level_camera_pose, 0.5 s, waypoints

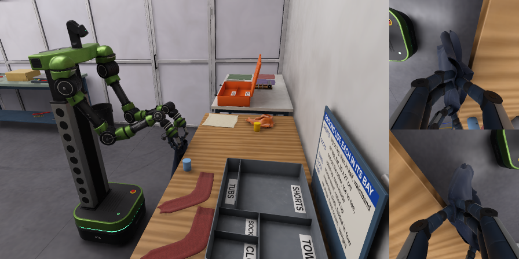R -156 801 1448, 18 98 7, -78 10 62, 0, tips 0 -8 145, 12 10 147, -12 6 146. L -130 800 1561, 4 97 -23, 97 -9 -22, 0, tips 0 11 144, 12 -7 145, -12 -4 146. Base. Camera 849, -2 42 91, 100 5 0
R461700612518598507422510562000t500500500i500500500m500500500 L468700640504597477597491478000t500500500i500500500m500500500 B500500500

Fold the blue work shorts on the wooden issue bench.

R465702611519598507422510562000t500526485i500479490m500480489 L472702639505597477597490478000t500479489i500516493m500518490
